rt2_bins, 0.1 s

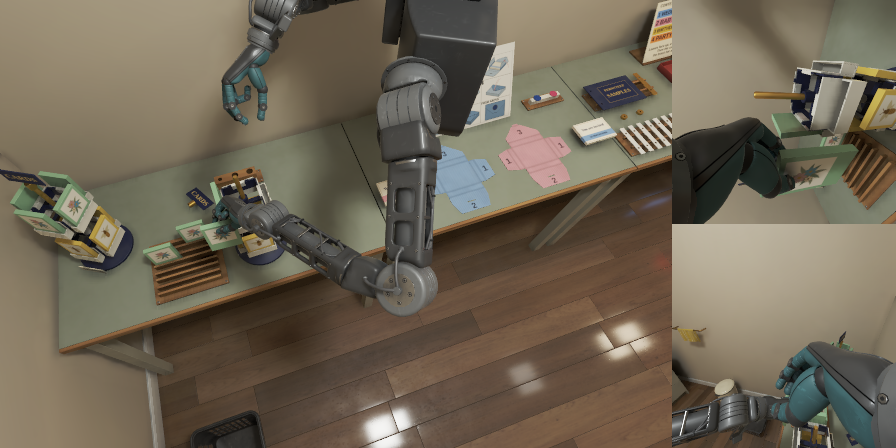R 362 256 676, -28 52 -81, 87 49 1, 19, tips 15 29 124, 23 64 125, 6 64 125, -10 41 66. L 477 381 368, 66 37 -66, -48 88 1, 9, tips 15 -34 125, 24 -57 126, 6 -58 125, -10 -42 57. Base. Camera 56 804 1311, 11 -46 -88, -98 -21 -1

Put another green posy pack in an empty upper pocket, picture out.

0 128 128 128 128 128 128 203 128 128 128 128 128 128 128 128 128 128 128 128 118 115 134 127 128 133 255 128 128 128 128 128 128 128 128 128 128 128 128 128 128 128
